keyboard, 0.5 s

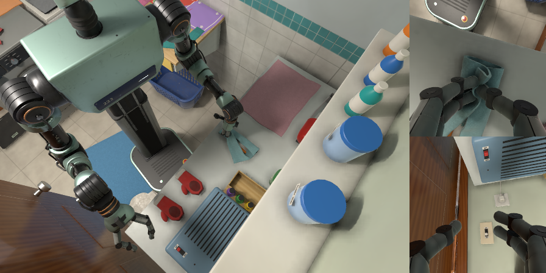R -203 821 -33, 50 64 -58, 76 0 65, 45, tips 0 -32 145, 12 31 146, -12 30 146. L 120 1132 479, 0 100 1, 46 0 89, 0, tips 0 7 143, 12 -7 144, -12 -9 145. Base. Camera 2033, 0 93 37, 100 0 0

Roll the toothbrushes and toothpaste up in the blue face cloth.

L> d7 r2 w9 z30 thumb 0 40 14 index 0 -34 10 middle 0 -33 9
